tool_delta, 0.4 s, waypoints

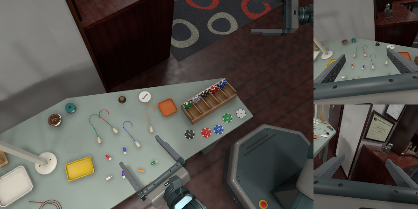R 399 874 735, -99 13 11, 8 -21 98, 128. L -50 827 158, -56 43 71, 79 0 61, 128. Camera 1007, 0 93 36, 100 0 0

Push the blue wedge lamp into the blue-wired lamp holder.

R500500500500500500500 L462457524508462494500
